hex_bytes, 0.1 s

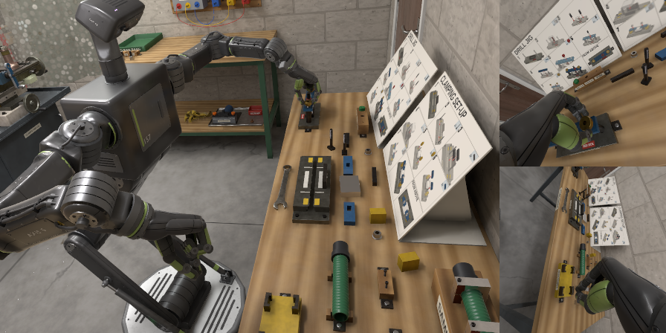R -150 501 465, 27 91 -30, 68 4 73, 0, tips 14 37 123, 19 48 125, 6 44 68, -10 41 60, -22 40 55. L 144 601 1330, -1 100 0, -100 -1 -1, 22, tips 15 -29 124, 24 -66 125, 6 -64 125, -10 -43 56, -22 -42 51. Base. Camera 703, -6 54 84, 99 12 0

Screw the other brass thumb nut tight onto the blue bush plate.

7FD805802800800800FFF8008008008008008008008008008008008008008008007FD7FF7F67FB803A13EDB8017E37F1801814800800815800800800800800800800800800800
